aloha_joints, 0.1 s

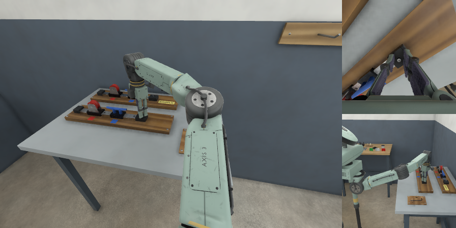R joints -6 110 -93 62 -70 96 97, 721 391 62, -1 1 -100, -48 -88 0, 22. Torso joints 581. Base. Camera 237 33 467, 75 31 -58, 38 -93 0
[-0.105, 1.912, -1.630, 1.078, -1.230, 1.677, 1.693, 0.19, 0.581, 0.000, 0.000, 0.000]

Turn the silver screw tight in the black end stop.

[-0.106, 1.915, -1.628, 1.074, -1.229, 1.680, 1.692, 0.38, 0.581, 0.000, 0.000, 0.000]
